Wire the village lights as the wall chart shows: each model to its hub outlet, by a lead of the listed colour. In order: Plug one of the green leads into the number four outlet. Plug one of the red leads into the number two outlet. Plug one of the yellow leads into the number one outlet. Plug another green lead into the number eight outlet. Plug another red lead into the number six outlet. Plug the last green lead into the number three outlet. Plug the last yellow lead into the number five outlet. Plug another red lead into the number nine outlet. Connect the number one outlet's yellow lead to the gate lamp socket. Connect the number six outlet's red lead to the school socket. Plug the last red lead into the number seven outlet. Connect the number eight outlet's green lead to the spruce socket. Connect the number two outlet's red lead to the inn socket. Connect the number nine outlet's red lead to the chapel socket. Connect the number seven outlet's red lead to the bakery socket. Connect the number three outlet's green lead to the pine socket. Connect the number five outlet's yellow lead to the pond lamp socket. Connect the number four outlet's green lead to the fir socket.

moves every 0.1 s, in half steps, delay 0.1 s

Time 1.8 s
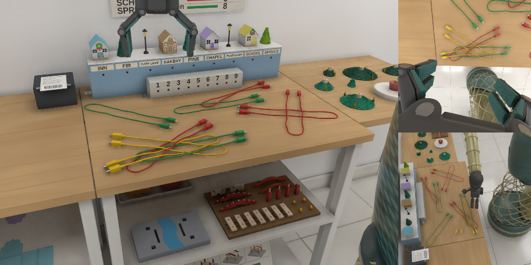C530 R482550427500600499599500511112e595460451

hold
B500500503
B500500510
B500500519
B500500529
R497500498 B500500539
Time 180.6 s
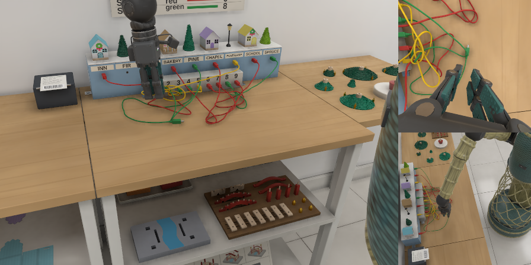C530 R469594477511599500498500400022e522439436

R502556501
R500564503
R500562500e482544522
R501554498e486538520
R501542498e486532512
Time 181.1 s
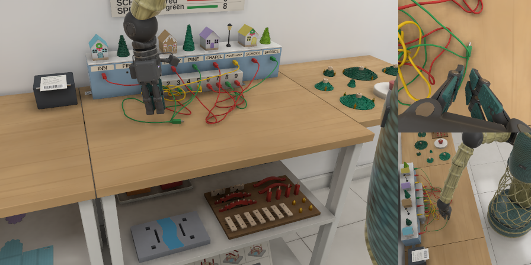C530 R470608477511599500497500400016e517449439

R500530500e490522507
R500516500e495512504
R500504500e499504502
R500500497
hold
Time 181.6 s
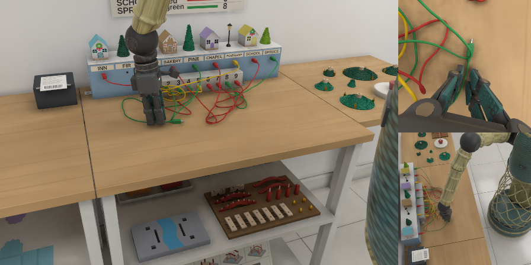C530 R470615477511599500497500400016e515454441

hold
R500498500
hold
R499498502
hold
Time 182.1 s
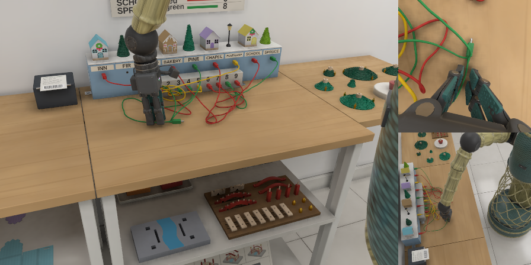C530 R470615477511599500497500400016e515454441

hold
hold
R501498498499500502484
hold
R500500500500500500500
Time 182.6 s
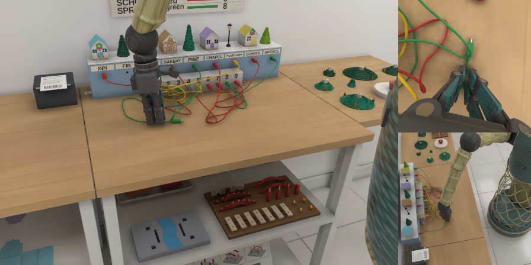C530 R470615477510599500497500400000e515454442

R500500500
R495490497
R486476488
R472472477
R460482467
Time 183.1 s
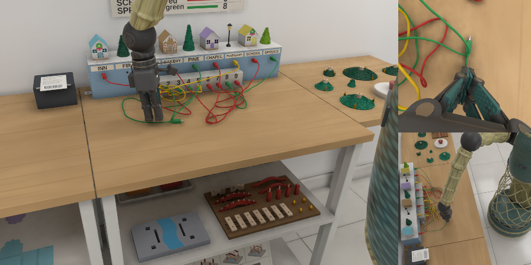C530 R468612475510599500497500400000e515452440

R453494459
R451504458
R458510465
R473520479
R486520488
